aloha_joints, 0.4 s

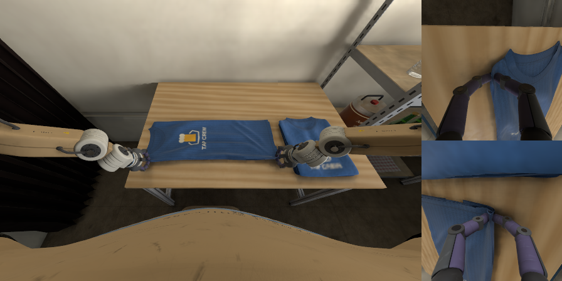R joints 76 49 -123 106 -33 -37 -45, 383 -325 21, 37 0 -93, -93 1 -37, 2, tips 0 -11 145, 0 7 144. L joints 76 47 -124 109 -34 -41 -41, 367 303 22, 37 0 -93, 93 0 37, 2, tips 0 11 145, 0 -7 145. Torso joints 589. Base. Head 0 57. Camera 87 0 645, 54 0 -84, 0 -100 0
[1.320, 0.813, -2.158, 1.910, -0.596, -0.714, -0.721, 0.01, 0.000, 0.011, 0.145, 0.000, -0.007, 0.145, 1.323, 0.853, -2.141, 1.844, -0.576, -0.640, -0.792, 0.01, 0.000, -0.011, 0.145, 0.000, 0.007, 0.144, 0.589, 0.000, 0.000, 0.000, 0.000, 1.000]

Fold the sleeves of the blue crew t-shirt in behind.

[1.322, 0.819, -2.158, 1.926, -0.603, -0.723, -0.715, 0.22, 0.000, 0.023, 0.146, 0.000, -0.022, 0.146, 1.325, 0.860, -2.141, 1.859, -0.581, -0.648, -0.788, 0.23, 0.000, -0.023, 0.147, 0.000, 0.022, 0.147, 0.589, 0.000, 0.000, 0.000, 0.001, 1.000]
